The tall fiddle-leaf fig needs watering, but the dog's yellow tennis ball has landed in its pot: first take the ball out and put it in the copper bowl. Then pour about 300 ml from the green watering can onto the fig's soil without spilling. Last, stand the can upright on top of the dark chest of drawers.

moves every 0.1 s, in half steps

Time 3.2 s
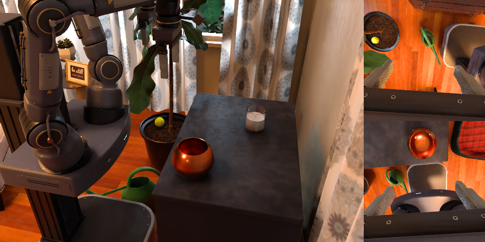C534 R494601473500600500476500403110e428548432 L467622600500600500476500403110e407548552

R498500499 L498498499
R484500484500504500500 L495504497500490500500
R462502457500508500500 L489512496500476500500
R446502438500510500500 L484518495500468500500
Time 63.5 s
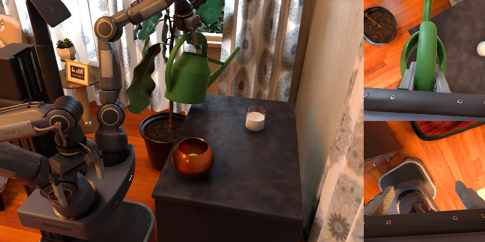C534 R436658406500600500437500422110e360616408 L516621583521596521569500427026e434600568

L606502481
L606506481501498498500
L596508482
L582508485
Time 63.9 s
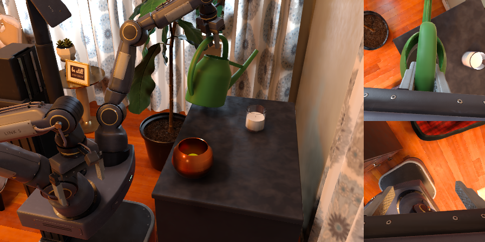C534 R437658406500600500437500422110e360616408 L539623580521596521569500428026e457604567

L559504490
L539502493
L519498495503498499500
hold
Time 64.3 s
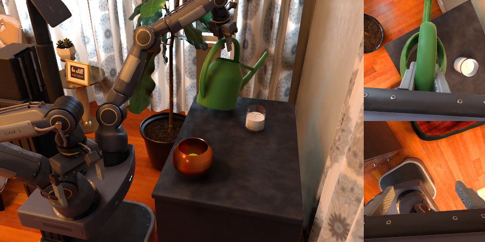C534 R436658406500600500437500422110e360616408 L549626578521595521569500428026e468609564

L497492501501500498500
hold
hold
hold
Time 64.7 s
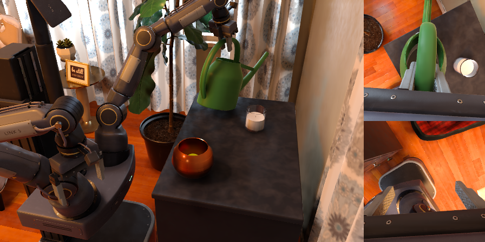C534 R436658406500600500437500422110e360616408 L549625578522595521569500428026e468609564

hold
hold
hold
hold
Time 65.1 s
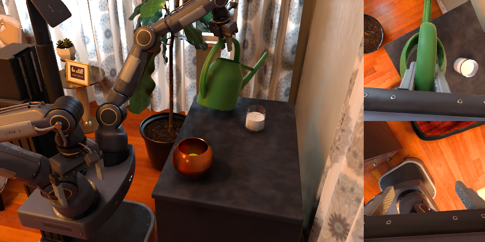C534 R436658406500600500437500422110e360616408 L549625578522595521569500428026e468609564

hold
hold
hold
hold
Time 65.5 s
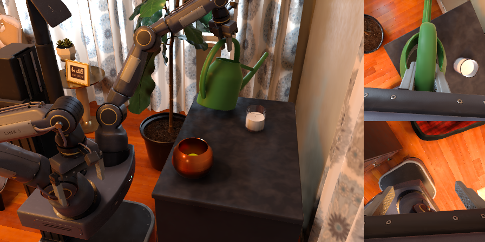C534 R436658406500600500437500422110e360616408 L549625578522595521569500428026e468609564

hold
hold
hold
hold
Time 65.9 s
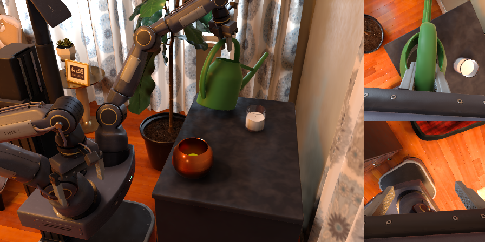C534 R436658406500600500437500422110e360616408 L549625578522595521569500428026e468609564

L497500498501500498500
L495506497
L489508491502500497500
L481506485502500497500
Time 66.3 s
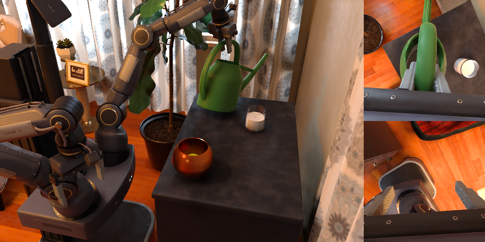C534 R436658406500600500437500422110e360616408 L548628578523595522570500428026e465607565

L472504477502500497500
L468504472502500497500
L465506468502500497500
L463508467503500499500
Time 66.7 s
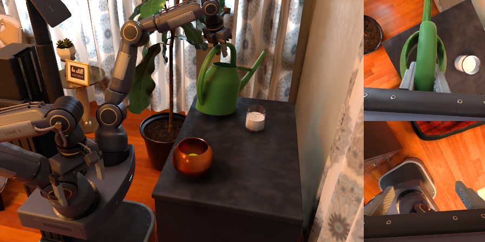C534 R436658406500600500437500422110e360616408 L543630572526593525570499428026e455603566

L465510468503500499500
L467512469501500498500
L466514471501500498500
L466516471501500498500
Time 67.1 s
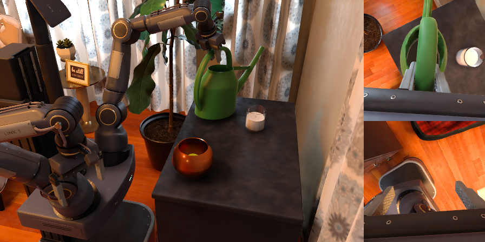C534 R436658406500600500437500422110e360616408 L536633566528592527570499428025e446601567

L471516474501500498500
L474520478501500498500
L481518482
L485514487500502500500
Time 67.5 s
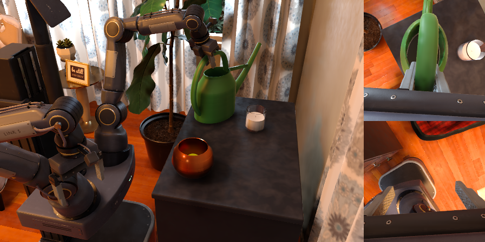C534 R436658406500600500437500422110e360616408 L531636561531591529570499428026e440600567

hold
L497506501499500502500
hold
hold
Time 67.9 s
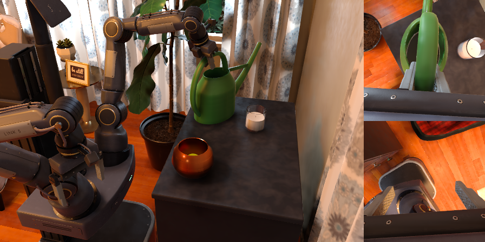C534 R436658406500600500437500422110e360616408 L530637560531591529569499428026e440600568

hold
hold
hold
hold
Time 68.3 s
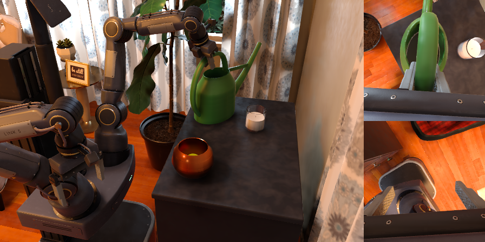C534 R436658406500600500437500422110e360616408 L530637560531591529569499428026e440600568

hold
hold
hold
hold
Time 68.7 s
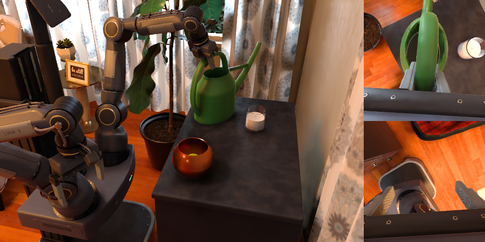C534 R436658406500600500437500422110e360616408 L530637560531591529569499428026e440600568

hold
hold
hold
L498508503499498502540
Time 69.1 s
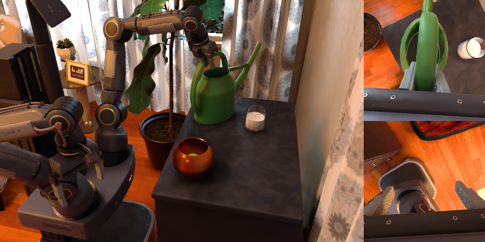C534 R436658406500600500437500422110e360616408 L530637560531591529569499428026e440600567

L498508503499498502540
L498508503499498502540
L496508502499500502540
L499500502500500500530
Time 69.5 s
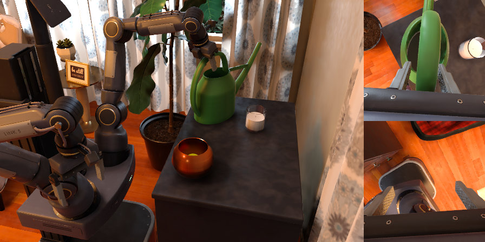C534 R436658406500600500437500422110e360616408 L530638560530591529569500428054e440600568

hold
L500498500
L492482493
L485458487
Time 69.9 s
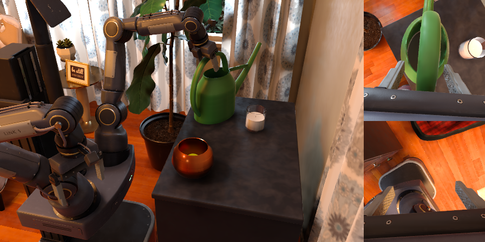C534 R436658406500600500437500422110e360616408 L529637560530591529569500428070e440600567

L481440482
L477434480
L475426476
L472414472
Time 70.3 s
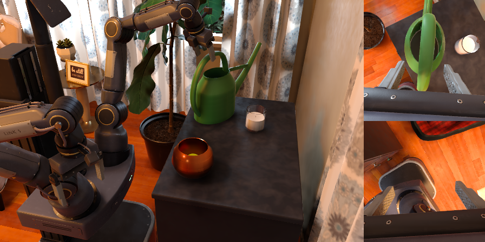C534 R436658406500600500437500422110e360616408 L525623555530591529569500428070e441600567

L477430475
L486458485499500502500
L491476492
L494478494
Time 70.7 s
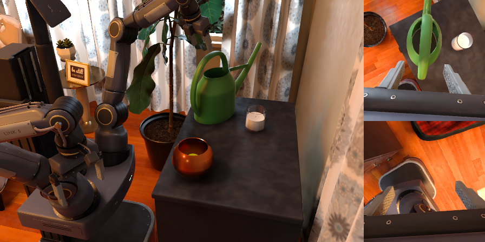C534 R436658406500600500437500422110e360616408 L522612551529591528569500428070e446600565

L492478493
L492480493e504498486
L492480493e499494478
L493480492e494492471
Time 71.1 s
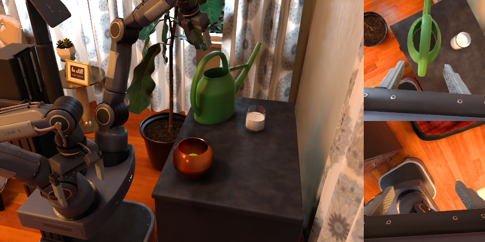C534 R436658406500600500437500422110e360616408 L520608550530591528569500428070e447600562

L492478493e490490469
L495482497e490492478
Le494496490
L499500502
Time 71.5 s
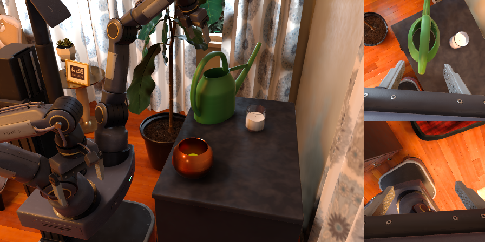C534 R436658406500600500437500422110e360616408 L520605549530591528569500428070e445598557

hold
hold
hold
L499500502
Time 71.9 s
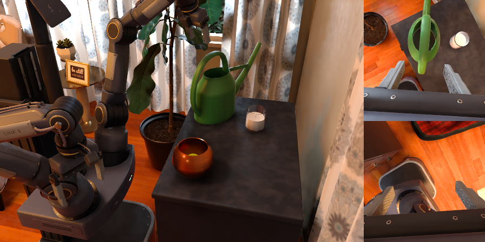C534 R436658406500600500437500422110e360616408 L519605549529591528569500428070e445598557

L498502503
hold
L498500503
hold
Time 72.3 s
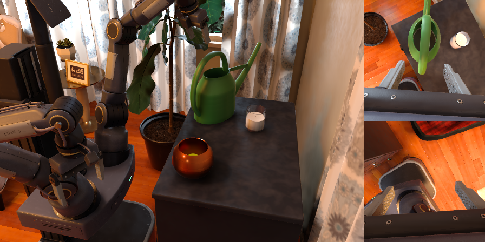C534 R436658406500600500437500422110e360616408 L519605549529591528569500428070e445598558

hold
hold
hold
hold
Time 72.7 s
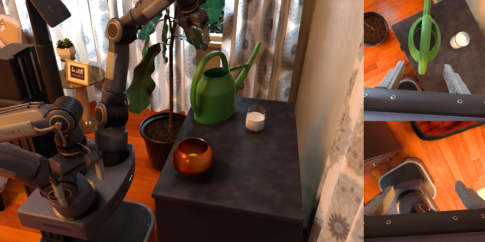C534 R436658406500600500437500422110e360616408 L519605549529591528569500428070e445598558

hold
hold
hold
hold
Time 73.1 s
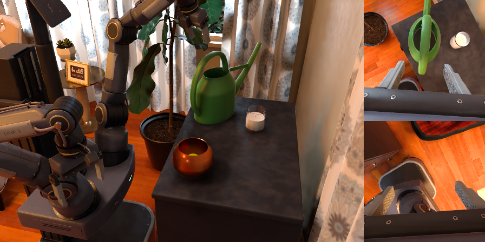C534 R436658406500600500437500422110e360616408 L519605549529591528569500428070e445598558

hold
hold
hold
hold
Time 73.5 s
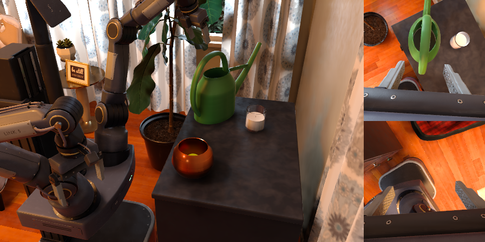C534 R436658406500600500437500422110e360616408 L519605549529591528569500428070e445598558

hold
hold
hold
hold
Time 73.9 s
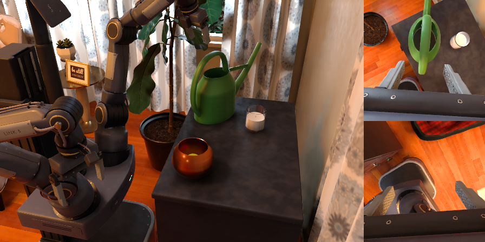C534 R436658406500600500437500422110e360616408 L519605549529591528569500428070e445598558

done
